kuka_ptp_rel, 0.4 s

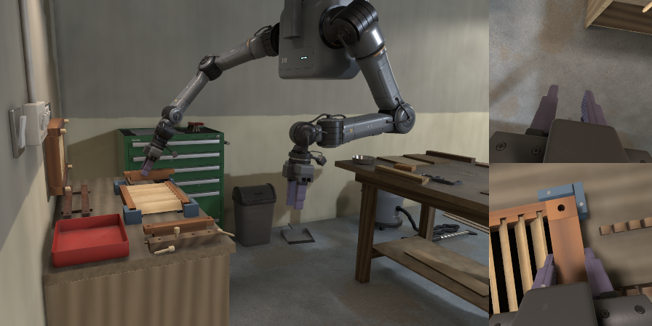R joints 66 56 -118 68 -13 -6 107, 549 -491 85, 48 0 -88, 0 -100 0, 38. L joints -39 0 6 128 -22 -83 16, 226 260 126, 11 3 -99, -4 -100 -4, 35. Torso joints 630. Base. Camera 795 1161 458, -40 -90 -20, -91 40 2

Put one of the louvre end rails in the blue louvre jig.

R: PTP_REL {A1 -0.08, A2 -3.06, A3 1.08, A4 -5.02, A5 -1.95, A6 2.53, A7 0.20}
R: GRIP(28.6)
L: PTP_REL {A1 -0.14, A2 0.09, A3 -0.09, A4 0.03, A5 0.03, A6 0.07, A7 0.10}
